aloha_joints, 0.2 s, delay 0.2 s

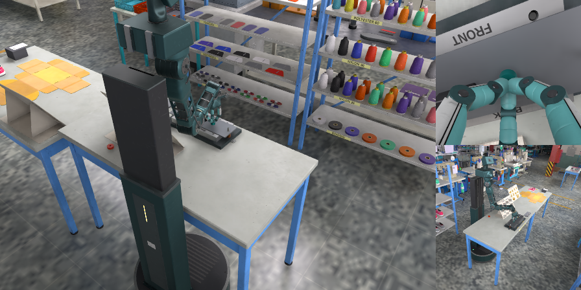R joints -11 10 97 18 -70 153, 481 111 87, 0 0 -100, -79 -61 0, 0, tips 0 -7 152, 6 4 152, -6 3 153. Torso joints 823. Base. Camera -851 -827 1204, 65 44 -62, 56 -83 -1
[-0.192, 0.167, 1.690, 0.314, -1.227, 2.665, 0.00, 0.000, -0.007, 0.152, 0.006, 0.004, 0.152, -0.006, 0.003, 0.153, 0.823, 0.000, 0.000, 0.000]

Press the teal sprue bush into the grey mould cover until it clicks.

[-0.193, 0.171, 1.640, 0.317, -1.186, 2.652, 0.18, 0.000, 0.016, 0.139, -0.020, -0.011, 0.131, 0.022, -0.013, 0.131, 0.822, 0.000, 0.000, 0.000]
